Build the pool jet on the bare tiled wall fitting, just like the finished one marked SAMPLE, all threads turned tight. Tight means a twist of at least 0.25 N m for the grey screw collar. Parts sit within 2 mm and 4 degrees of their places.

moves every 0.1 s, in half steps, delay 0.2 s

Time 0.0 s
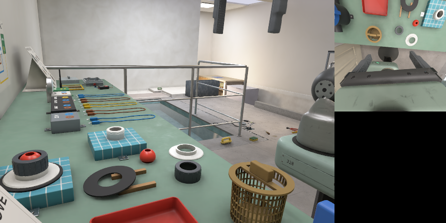C515 R534491364497600501442498581110e625439359

hold
R488504499498502502500
R470512497495504507500
R447522495491506513500
R429530497488510517500
R413536495484512522500
R403542496484514524500
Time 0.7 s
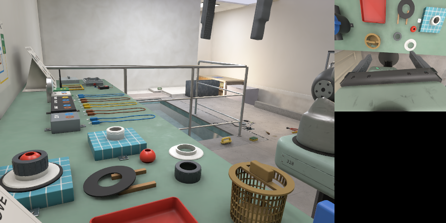C515 R525494363490599496445498583110e622438359

R401546494485514526500
R401548496485512526500e445504496
R403550496487512526500e443508492
R403552496489512525500
R409556497488512523500
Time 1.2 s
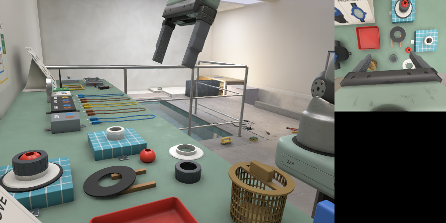C515 R498507362468594485456500590110e607437360

R415564497488512521500
R427574497492510521500
R439584498494508519500
R454592499494508517500
R466598500495506513500
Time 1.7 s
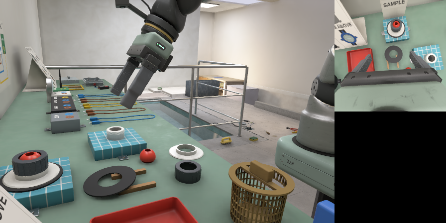C515 R476525361449584481465500594110e590442357

R480596502497506510500e451542471
R488588501497504508500e461554454
R494572499e473556449
R496552502498502504500e482548458
R500534500e489530473
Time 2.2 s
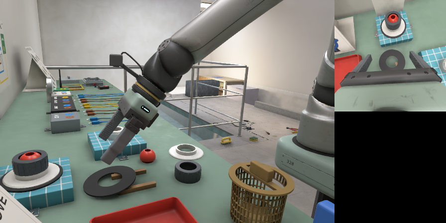C515 R468550361440578480470501595110e576452351

R500520500
R500512500
R500510500
R500506500
hold
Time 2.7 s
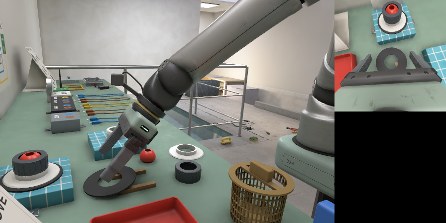C515 R468557361439577480471501596110e572460344

R500500500
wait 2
R485516495
R475532493
R481536494502500500500
R494526499e492532479
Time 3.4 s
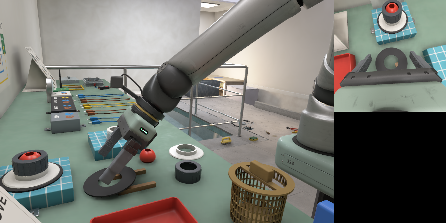C515 R467559361439577480471501596110e570462343

R504518500e502530476
R510512501e506520481
R519504506e511506489
R523500508
R515498505
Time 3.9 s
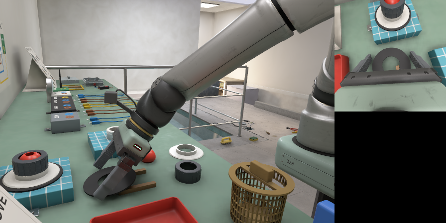C515 R465566361439577481471500596110e568470338

hold
R500500500
R500500500500500500494
hold
R500500500
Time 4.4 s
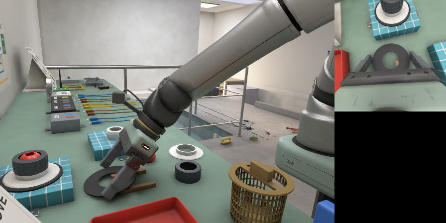C515 R468566362439577481471500596110e570470337

hold
R500490502500500500494
R500472502
R499454506
R497440514500502500500
R494438539498504502500
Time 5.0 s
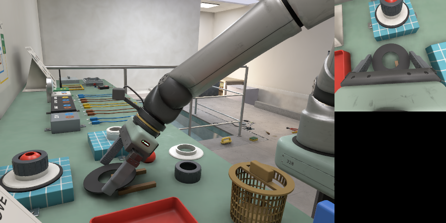C515 R468563362439577481471500596109e571467338

R491450567499506506500
R485470590499508508500
R484486596499510508500
R484496600499510508500
R484498600499508510500
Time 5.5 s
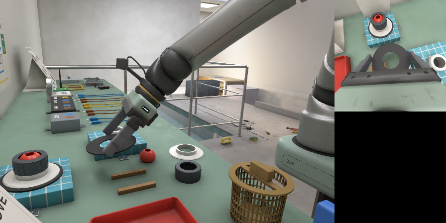C515 R466549376435574483475500597109e571459346

R486498594499508508500
R488500580499508506500
R490500563499506506500
R493502545500504504500
R495504529500504502500
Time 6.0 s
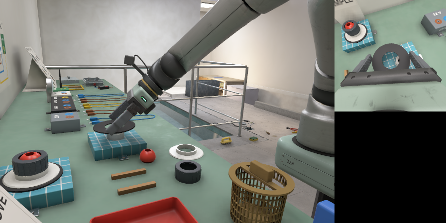C515 R463549402428569488483500599109e559462353

R498506518
R499506510500500502500
R500504504
R500504502
hold
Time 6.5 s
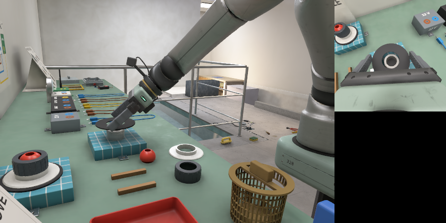C515 R461550410426567489486500599109e554465355

hold
R500500500
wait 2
R500510500
R498518500
R498522500498502500500
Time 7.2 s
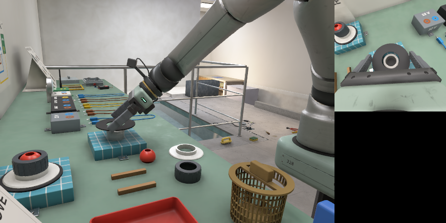C515 R461551410426567490486500599109e553465355

R500520500
R500520500500500500500
R500520500
R500518500
R500516500
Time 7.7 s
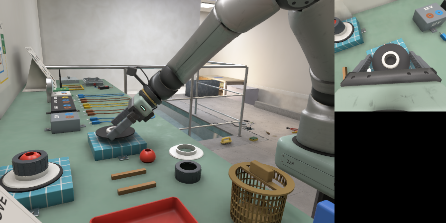C515 R461557410426567490486500599109e551469355

R500512500
hold
hold
hold
R500500500500500500510
hold
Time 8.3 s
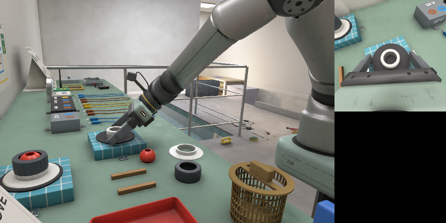C515 R461560410426567490486500599109e549472354

R496492500
R488480499
R492464497
R504448498500498498500
R534450496500490498500
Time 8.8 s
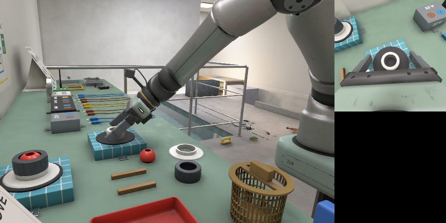C515 R460556410426567490486500599110e549471355

R572476493501478494500e534450519
R595496486503470492500
R603500487503468492500
R605502485503466492468
R605502487503466490500
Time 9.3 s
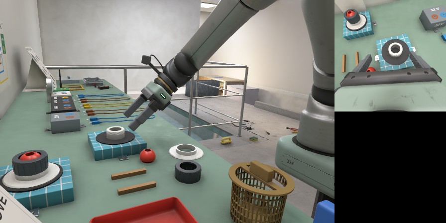C515 R476549408432570479469500595110e558458358

R605504487503466490500
R607504487503466492500
R593510488503470494500
R569524491503478494500
R544534495502486496500
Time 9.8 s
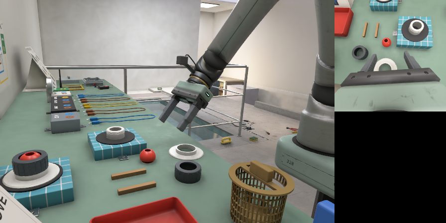C515 R505549404447576462442500581078e567449363

R518536498
R504530500
R500522500
R500512500
R500508500
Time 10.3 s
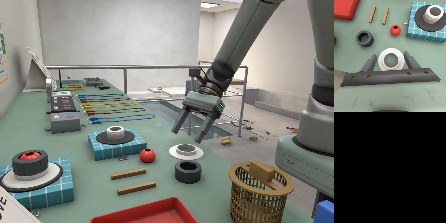C515 R513557403452577458435500576078e563451364

hold
R500502500
R500502500
hold
hold
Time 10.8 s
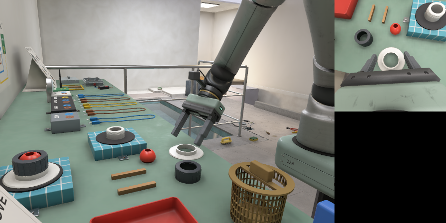C515 R513559403452577458435500576078e561452364

hold
R500510498502500500500
R500520498
R500522500
R500520500
R500518500
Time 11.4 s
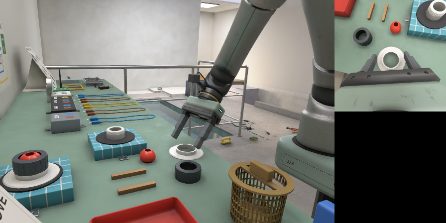C515 R513561403452578459435500576078e559454363

R500516500
R500510500
hold
hold
R500498500500500500473
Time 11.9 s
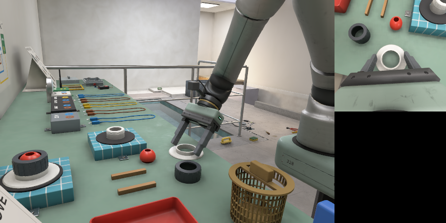C515 R513566403452578459435500576078e555458363

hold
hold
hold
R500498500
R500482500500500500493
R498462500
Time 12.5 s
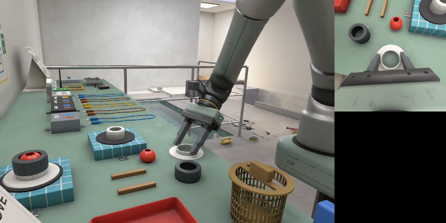C515 R513566403452578459435500576058e555457363

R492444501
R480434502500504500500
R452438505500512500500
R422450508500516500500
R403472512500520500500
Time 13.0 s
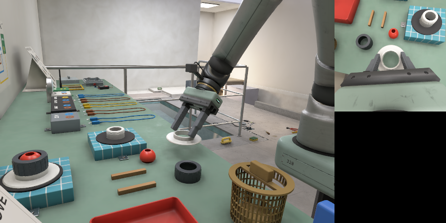C515 R510552403451578460437500578059e566449364

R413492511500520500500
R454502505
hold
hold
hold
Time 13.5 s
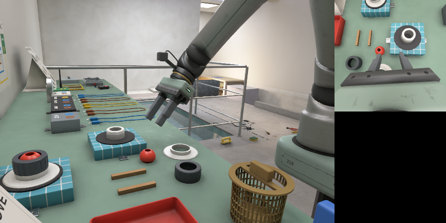C515 R491547406447578467448500585051e564452362

R518500498500500500528
R538500494
R557504492502502498500
R567512491
R559528492
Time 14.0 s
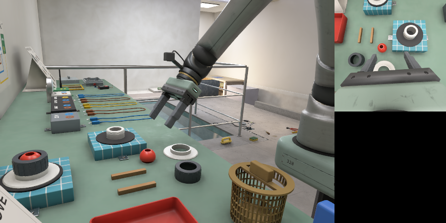C515 R497547405447578467448500585079e566450361

R542542494
R522542498
R510534499
R502524500
R502514500
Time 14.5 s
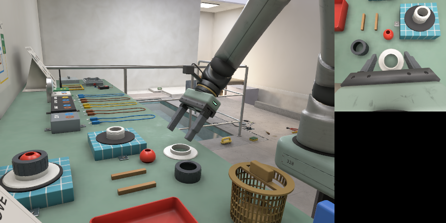C515 R509556403447579468449500586079e568450359

R500508500
R500506500
R500504500
R500502500
R500502500
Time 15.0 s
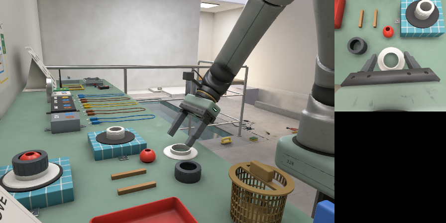C515 R509559403447579468449500586079e565453359

hold
hold
hold
R500508500502502500500
R500518502
R500520500
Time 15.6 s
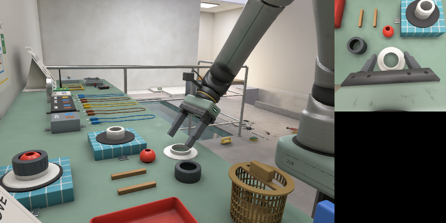C515 R509560403447579468449500586079e564453359

R500518500500500498500
R500516500
R500516502
hold
R500502500
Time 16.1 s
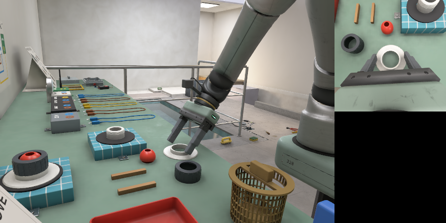C515 R509565403448579469449500586079e560457358

hold
R500500500500500500473
R500500500
hold
hold
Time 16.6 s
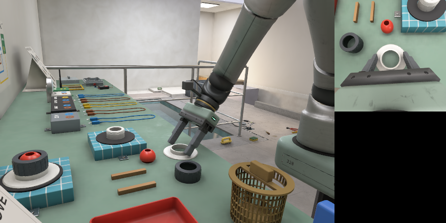C515 R509566403448579469449500586060e559458358

R500490500
R498472500500500500492
R496454500
R490440501500502500500
R470436503500506500500
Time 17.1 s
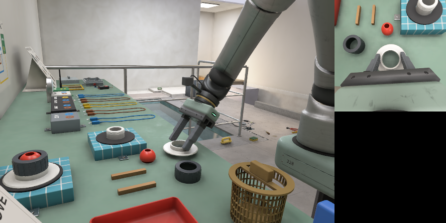C515 R509561403448579469449500586058e562455358

R443442508500510500500
R419460510500514500500
R405482512500518502500
R399496515500520502500
R397500515500520502500
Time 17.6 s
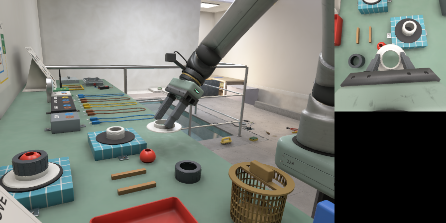C515 R494547405445580474457500590058e570449359

R405500514500518502500
R419500512500516502500
R435502509500514500500
R452504505500510500500
R468506505500506502500
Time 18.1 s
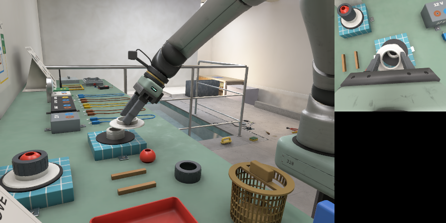C515 R469547409441579484473500596058e557459358

R480506504
R490506501500502500500
R496504500
R498502500
R498502502
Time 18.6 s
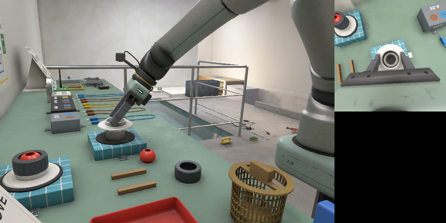C515 R462549410441579486478500597058e553464358

R500502500
hold
hold
hold
R502508500
R502518502
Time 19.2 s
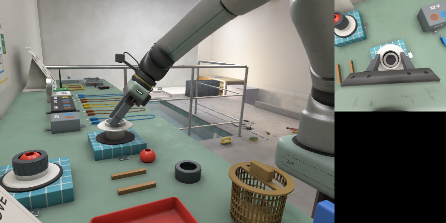C515 R462549410441579486478500597058e552464358

R500520502
R500518500
R502518500
R500518500
R500518500
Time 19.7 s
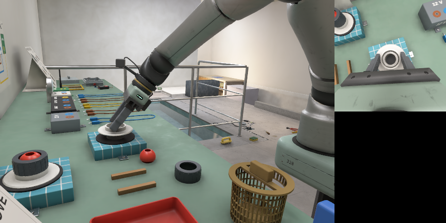C515 R462553410441579486478500597058e551466358

R500516500
R500510500
hold
hold
R500500500500500502512
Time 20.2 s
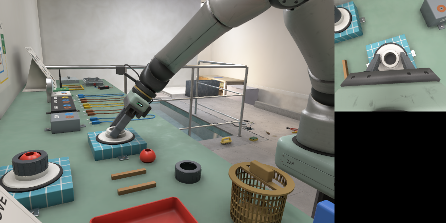C515 R462558410441579486478500597058e549468358

hold
hold
hold
R500496500
R498480500
R500464498500502500500
